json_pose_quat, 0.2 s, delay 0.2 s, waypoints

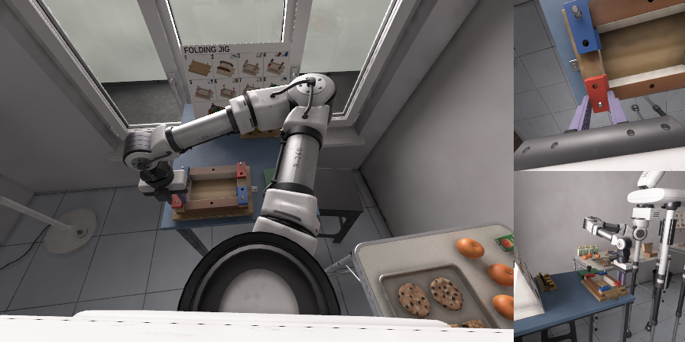R 511 250 77, 0 0 -100, 11 -99 0, 29. Base. Head 1 55. Camera 242 2 620, 58 1 -82, 2 -100 0
{"arm": {"position": [0.511, 0.250, 0.077], "rotation": [0.000, -0.998, -0.057, 0.001], "gripper": 0.029}, "base": [0.000, 0.000, 0.000], "head": [0.022, 0.958]}

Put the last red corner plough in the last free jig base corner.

{"arm": {"position": [0.512, 0.249, 0.076], "rotation": [0.000, -0.999, -0.051, 0.000], "gripper": 0.015}}
